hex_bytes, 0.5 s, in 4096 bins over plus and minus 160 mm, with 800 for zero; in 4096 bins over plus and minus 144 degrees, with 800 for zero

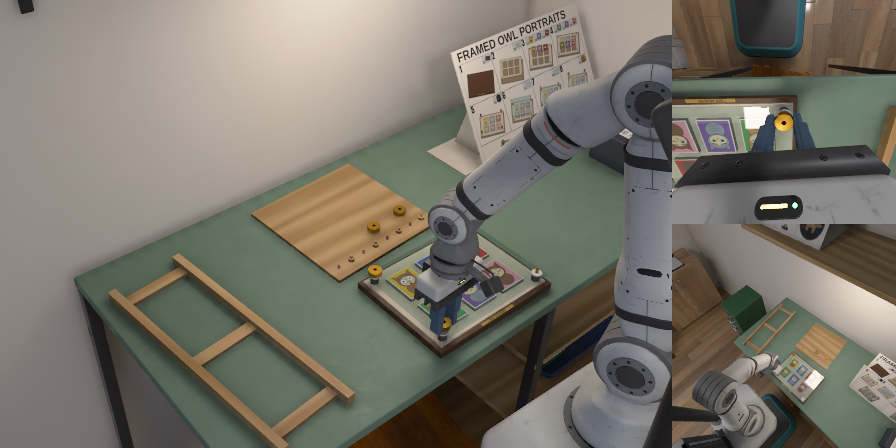R 183 973 953, 0 100 0, -74 0 -68, 24. Base. Camera 1032, 0 63 78, 100 0 0

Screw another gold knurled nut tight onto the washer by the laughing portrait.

7FC7FE82C800800800E10800800800
